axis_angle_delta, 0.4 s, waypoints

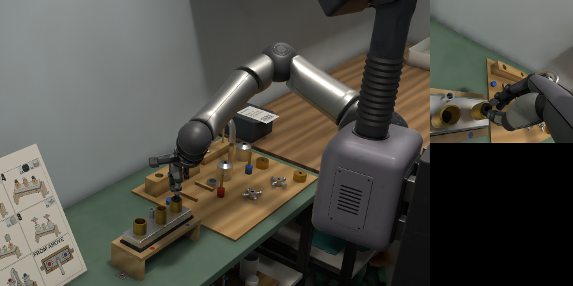R 463 0 150, 0 0 -100, 68 -73 -1, 6, tips 13 29 104, 20 46 106, 6 50 105, -8 34 55. Base. Camera -210 1127 928, 41 -79 -45, -87 -49 7

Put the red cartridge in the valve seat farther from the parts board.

position: 0.0 -0.1 -2.1; rotation: -0.49 0.71 -0.51 0.1; gripper: 0.0; thumb: 0.0 0.7 0.0; index: 0.0 -0.5 -0.1; middle: 0.0 -0.7 0.0; ring: 0.0 0.0 -0.1
base: 0.0 0.0 0.0
